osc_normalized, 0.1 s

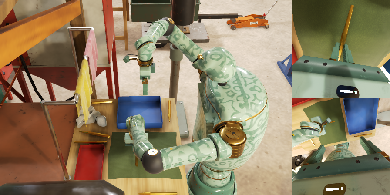R 401 -91 370, 0 0 -100, 0 -100 0, 110. L 444 49 44, -1 -1 -100, -100 -1 1, 14. Base. Camera 403 972 1235, -1 -75 -66, -100 1 0

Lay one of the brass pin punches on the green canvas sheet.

[0.000, 0.000, 0.000, 0.000, 0.000, 0.000, -1.00, -0.006, -0.019, -0.032, 0.000, 0.000, 0.000, 0.86, 0.000, 0.000, 0.000]
